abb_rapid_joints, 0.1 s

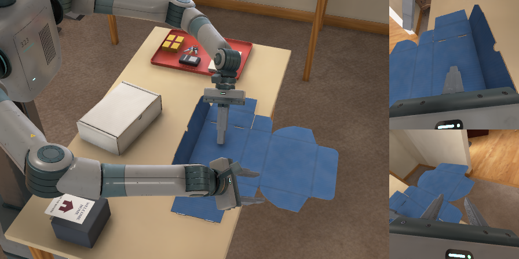R joints 89 35 -105 65 127 -29 -8, 875 -175 62, 52 59 -62, 42 -81 -42, 64. L joints 73 29 -78 81 98 -57 -47, 720 18 20, 12 -64 -76, -99 -4 -12, 0. Torso joints 589. Base. Camera 967 -1016 1106, -22 68 -70, 95 30 -1
T_ROB_R: MoveAbsJ [88.6,35.0,-104.7,65.2,127.1,-29.1,-8.1], vmax, fine, tool0;
T_ROB_R: g_MoveTo 63.9;
T_ROB_L: MoveAbsJ [73.2,29.1,-77.7,80.5,97.8,-56.8,-47.0], vmax, fine, tool0;
T_ROB_L: g_MoveTo 0.0;
Set_torso [589.1];
Set_base [0.0,0.0,0.0];

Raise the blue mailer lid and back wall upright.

T_ROB_R: MoveAbsJ [86.2,33.0,-105.6,61.2,132.6,-23.8,5.0], vmax, fine, tool0;
T_ROB_L: MoveAbsJ [72.9,28.7,-78.2,80.0,97.5,-56.9,-47.1], vmax, fine, tool0;
T_ROB_L: g_MoveTo 0.2;
Set_torso [587.5];
Set_base [0.0,-0.1,0.0];
